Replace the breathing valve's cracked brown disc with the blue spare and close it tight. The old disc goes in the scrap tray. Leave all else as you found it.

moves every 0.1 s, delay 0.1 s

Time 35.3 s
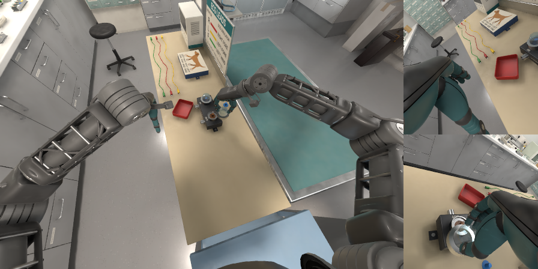C562 R529628352500600500408500540034t515522625i524571626m506570625r490541558e621582291 L459606326501600499530499405096t515512623i521394624m504394625r487393622e398586249

R531514490500518500500t500511498r499501499
R522522493500517500500t501516497i498491498m500493498
R512530497500517500500t502525494i498487497m500490497
R505532499500516500500t504536488i498482495m500485495r500501500
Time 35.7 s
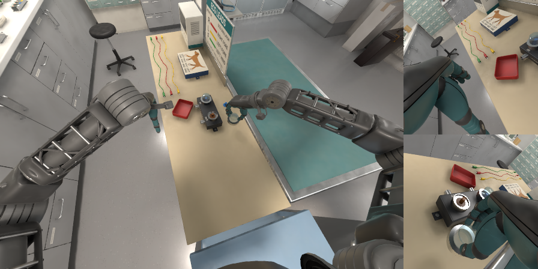C562 R541636348500600500422500563034t514521624i524570626m506569625r489542556e632580280 L460606326501600499530499405096t515512623i521394624m504394625r487393622e397586250

R501527499500512500500t504535488i498482495
R500520500500507500500t504532489
R500516500t503529491i497483496m499486495r500500499
R500511500t501516496i498491498m499492497
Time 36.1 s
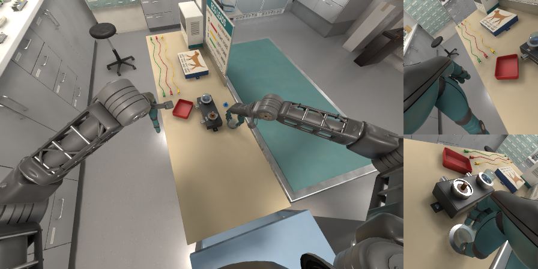C562 R542647348500600500433500574033t515522624i525570626m507570625r490543556e633583280 L459606326500600499530499405096t515512623i521394624m504394625r487393622e398586250

R500505500t500501500i500499500m500499500r500499500
Rt500498500i500502500m501502500r500500501
Rt500497500i500504500m501504500
Rt500493500i500509500m500509500r500500502
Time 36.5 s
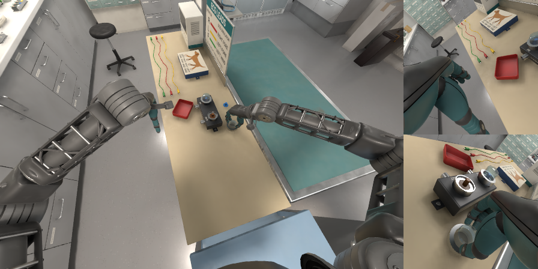C562 R542649348500600500433500574037t515520625i525572626m507571626r490543556e632584280 L460606326500600499530499405096t515512623i521394624m504394625r487393622e398586249

Ri499508499r500499505
Rt500496500i499504500m500505500r500498506
Rt501500500i499500500m500501500r500498506
Rr500499505
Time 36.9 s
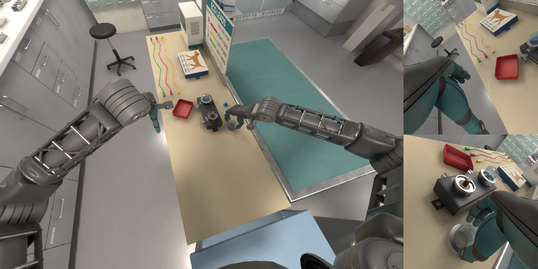C562 R542649348500600500433500574051t514514625i524580626m506579626r490541562e632584280 L460606326500600499530499405096t515512623i521394624m504394625r487393622e398586249

R499496500500498500500
R499488500500494500500t500501500
R498481501500489500500t500511500i500488500m500489500
R495477503500485500500t500512500i500487500m500487500e497492505
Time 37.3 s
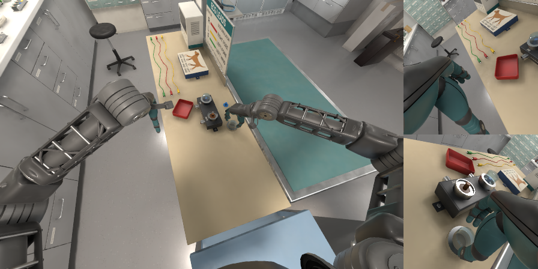C562 R542645348500600500428500570048t515515625i524578626m506579626r490540566e632584280 L459606326500600499530499405096t515512623i521394624m504394625r487393622e398586249

R489478504500483500500t500512500i500488500m500487500e493492510
R482482506500482500500t500504499m500494499e487498515
R476488507499482500500t500504500
R472491508499482500500t500503499i499497499m500497499
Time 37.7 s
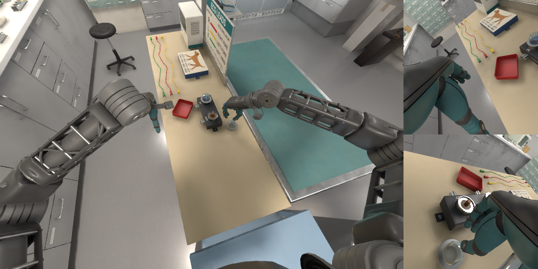C562 R537637350500600500415500552023t515527625i524565626m506565626r490540566e629581283 L460606326500600499530499405096t515512623i521394624m504394625r487393622e397586249

R470493510500482500500t500501500i500500499m500499500
R469493510500482500500t500501500
R470495509500483500500m500501500
R473497508500484500500
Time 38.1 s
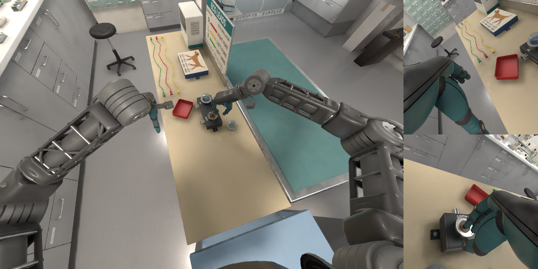C562 R523634354500600500403500523020t515529624i524564625m506563625r490540566e618584293 L460606326500600499530499405096t515512623i521394624m504394625r487393622e398586250

R480502506500486500500m500501500
R490510503501489500500
R498516501501494500500t500505500i500496500m500496500
R501517500500498500500
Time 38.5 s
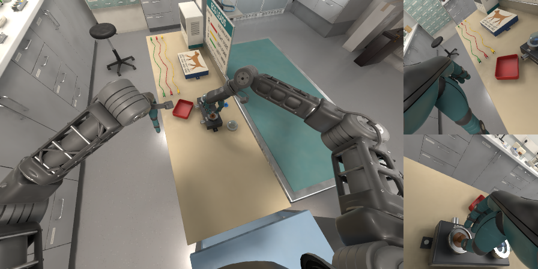C562 R516635356500600500400500506020t515530624i524565625m507564625r490540566e608587299 L459606326500600500530499405096t515512623i521394624m504394625r487393622e398586249

R500513500m500495500
R499507500500499500500t500504500i500496500m500495500
Rt499504500i500496500m500495500
Rt499504500i500496500m500495500
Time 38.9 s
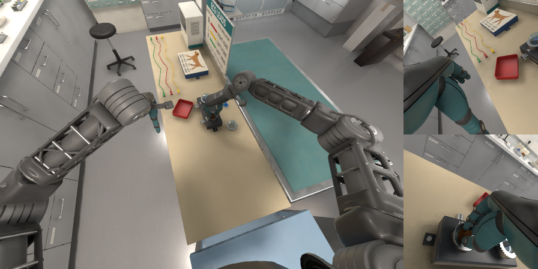C562 R515640356500600500400500503009t516535624i524559625m507558625r490540566e607589299 L460606326500600499530499405096t515512623i521394624m504394625r487393622e398586250

R501499500500501500500t500499500i500496500m500495500
Ri500495500m499500500
R500500500i500495500m500501499
Rt500502499i499498500m500499499
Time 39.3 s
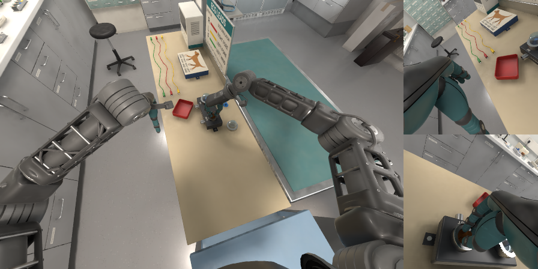C562 R516640356500600500400500504007t515534625i524555626m506555626r490540566e607589299 L460606326500600499530499405096t515512623i521394624m504394625r487393622e398586250

Rt500508498i499499499m500496499
R500496500r500500497
R499489501t501506499
R495484503t501506499i499497499
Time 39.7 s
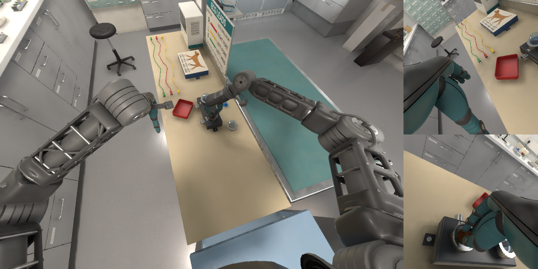C562 R516639356500600500400500504005t515536624i524556625m506555625r490541564e607589299 L459606326500600499530499405096t515512623i521394624m504394625r487393622e398586250

R488487506t500506498m500496498r500500497e489493507
R478493510e479494511
R467499514r500500497
R459503518r500501498
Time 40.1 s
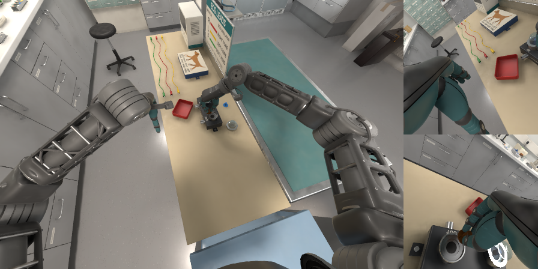C562 R509635359500600500400500504004t515535624i524555625m506554625r490541561e602586302 L460606326500600500530499405096t515512623i521394624m504394625r487393622e397586249

R455505520t500507498
R454505520t500508498i499496499r500501498
R455505521i499496498m499496498r500501498
R458505519t500509497r500501498
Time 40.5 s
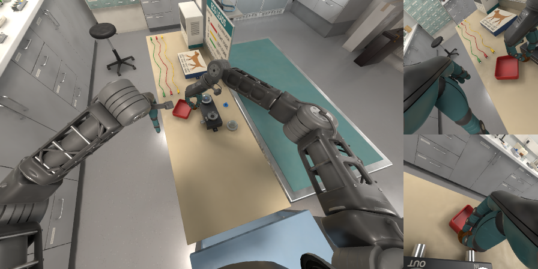C562 R489636367500600500400500503004t515536624i524555626m506554625r490542558e580587307 L460606326500600499530499405096t515512623i521394624m504394625r487393622e398586249

R465505516r500501498
R475507512
R486510507
R494510503
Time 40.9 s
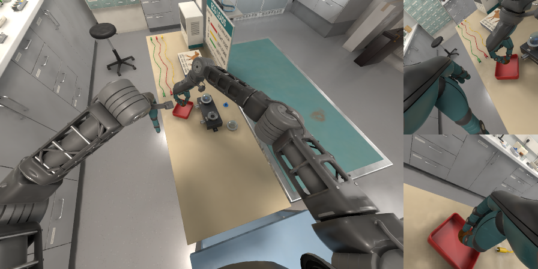C562 R476639374500600500400500503003t515537624i524556625m506554625r490543556e557586307 L459606326500600499530499405096t515512623i521394624m504394625r487393622e398586249

R499506501500500500500t500505499m500497499
Rr500500501
hold
Ri500497499r500499502
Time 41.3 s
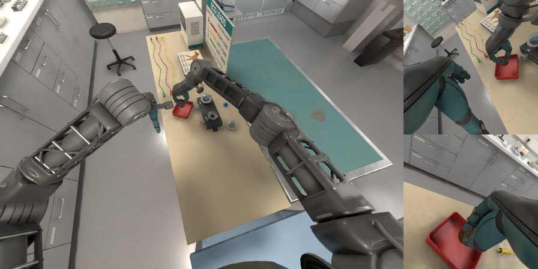C562 R475641374500600500400500503004t515536624i523556625m506554625r490543557e553587306 L460606326500600499530499405096t515512623i521394624m504394625r487393622e398586250

R500503500
R500510500
R499515500
R500518500
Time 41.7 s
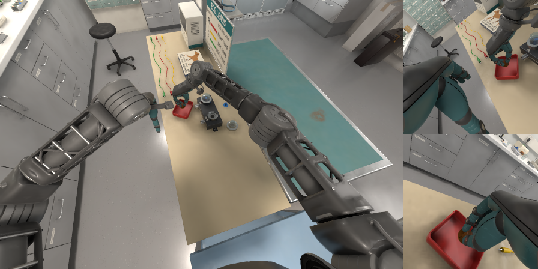C562 R475644374500600500400500504004t515536624i524555625m506554625r490542558e553587305 L460606326500600499530499405096t515512623i521394624m504394625r487393622e398586249

R500518499
R501517500
R500511500t500503499i499498499m500498499
R499505500t500501500i500499500m500499500
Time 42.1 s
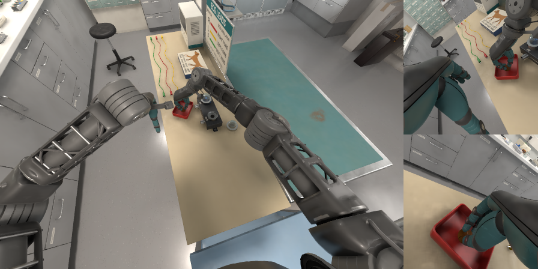C562 R475651374500600500400500503004t515536624i524555625m506554625r490542558e550590304 L460606326500600499530499405096t515512623i521394624m504394625r487393622e398586249

Rt500498500i500502500m500502500
Rt500496500i500504500m500505500
Rt500493500i500508500m500511500r500499502
R500501500i500508500m500511500r500499504
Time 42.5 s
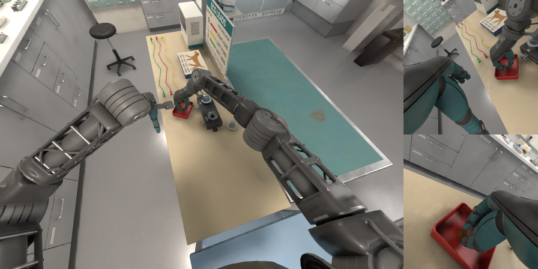C562 R475651374500600500400500503009t515533625i524558625m506556625r490542558e549590304 L460606326500600499530499405096t515512623i521394624m504394625r487393622e398586249

Rt500497500i500505501m500506501r500499505
Rr500499505
Rm501500500
Rr500500503
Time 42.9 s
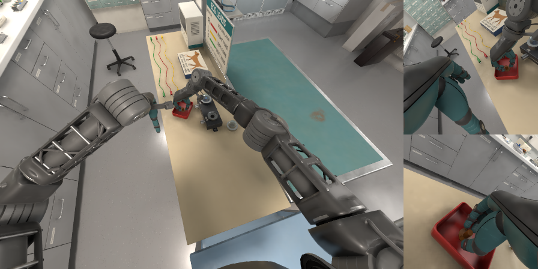C562 R475652374500600500400500504021t515529625i524565626m506564626r490540564e549591304 L460606326500600499530499405096t515512623i521394624m504394625r487393622e398586249

R500495500
R500487500
R501475501500501500500e514489506
R502463501e518482507
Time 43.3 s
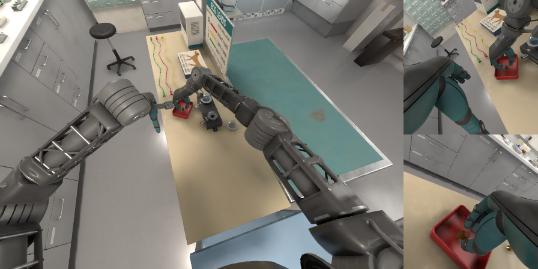C562 R475648374500600500400500504021t515529625i524564626m507564625r490540566e550590304 L459606326500600499530499405096t515512623i521394624m504394625r487393622e398586250

R508458502500502500500e522483508
R517462503
R529472505500501500500
R541483507500502500500
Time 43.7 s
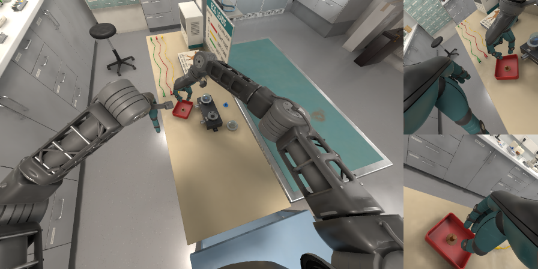C562 R480632375500600500400500506021t515529625i524564626m507564625r490540566e560583307 L459606326500600500530499405096t515512623i521394624m504394625r487393622e398586249

R549493509
R553498509499501500500e538499499
R553499509499501500500
R553498510500502500500
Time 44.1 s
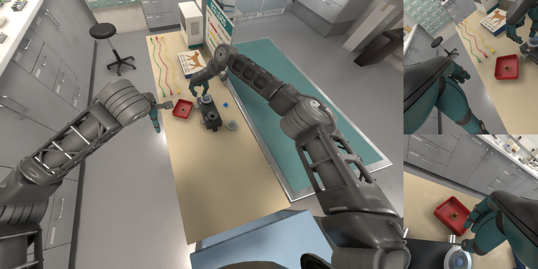C562 R501629379500600500400500508021t515529625i524564626m507564625r490540566e576583308 L459606326500600500530499405096t515512623i521394624m504394625r487393622e397586249

R553499509500502500500
R553500509
R549503508500501500500
R540509507500502500500e518500496
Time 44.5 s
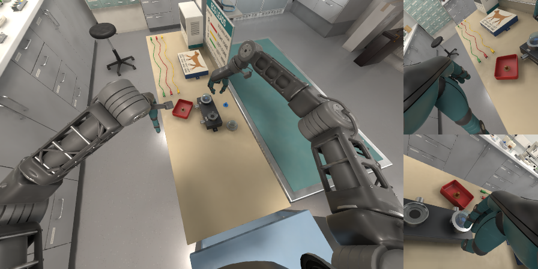C562 R524628383500600500401500511021t515529625i524564626m507564625r490540566e590583306 L460606326501600500530499405096t515512623i521394624m504394625r487393622e397586249

R529516505
R520525504500501499500
R512529502500501500500
R505526500500501500500
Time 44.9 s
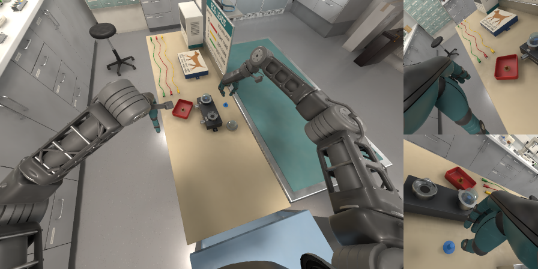C562 R535635385500600500401500512021t515529625i524564626m507564625r490540566e596585304 L460606326501600500530499405096t515512623i521394624m504394625r487393622e397586249

R501518500
hold
R499502500
hold
